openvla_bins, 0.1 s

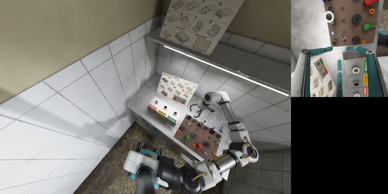R 479 156 949, -1 54 84, -96 23 -16, 54, tips 0 -33 199, 29 17 199, -29 17 200. Base. Camera 1095, -1 -53 -85

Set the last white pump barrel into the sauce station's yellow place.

145 136 126 128 128 128 80 128 128 128 128 128 128 128 128 128 128 128 128
